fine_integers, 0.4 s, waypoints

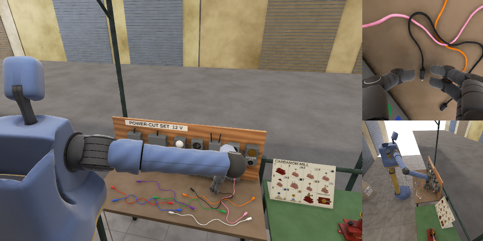R 612 -753 30, 7 12 -99, -88 48 0, 30, tips 0 -27 159, 15 26 160, -15 26 160. Base. Camera -593 -644 1197, 88 11 -46, 11 -99 -1
61232,-75283,3011,-15430,25984,981,3030,0,-2720,15862,1517,2562,16000,-1517,2558,15984,0,0,0

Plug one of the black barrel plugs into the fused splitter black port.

61437,-75095,2066,-15443,26048,1097,2651,0,-2420,15761,1517,2262,15900,-1517,2357,15884,-1,4,1
